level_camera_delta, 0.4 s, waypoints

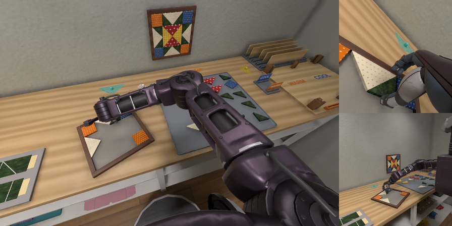R -257 490 375, -5 99 12, -39 -13 91, 53, tips 13 6 105, 20 72 106, 5 72 105, -8 34 55, -18 33 50. Base. Head -17 52. Camera 518, 0 78 62, 100 0 0

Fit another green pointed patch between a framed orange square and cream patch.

R501487501488500495493t500503500i500496500m500495500r500500499l500500499
